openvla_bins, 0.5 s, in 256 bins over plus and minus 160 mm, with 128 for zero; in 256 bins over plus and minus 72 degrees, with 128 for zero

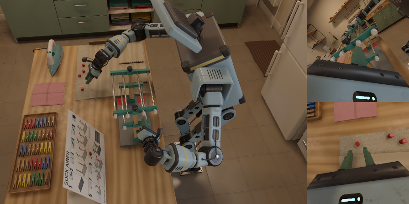R -426 -140 1838, -57 65 51, -26 -73 63, 32. L -45 93 1396, -22 -70 68, 63 44 65, 0. Base. Camera 1384, 2 -65 -76

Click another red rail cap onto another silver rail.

109 152 146 128 127 128 74 128 128 128 128 128 128 0 128 128 128
